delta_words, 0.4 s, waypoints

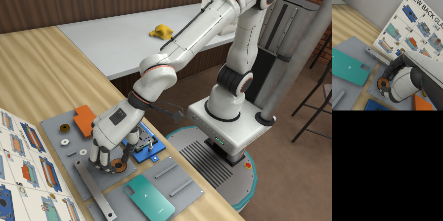R -74 583 398, -1 100 0, -78 -1 -62, 26, tips 21 43 176, 34 88 178, 9 93 178, -14 59 81, -31 59 73. Base. Camera 616, 8 67 74, 99 -12 0

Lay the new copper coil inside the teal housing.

R right 3 up 12 away 10 close 15t502515496i499494498m499492497r500502499l500500499 B500500500
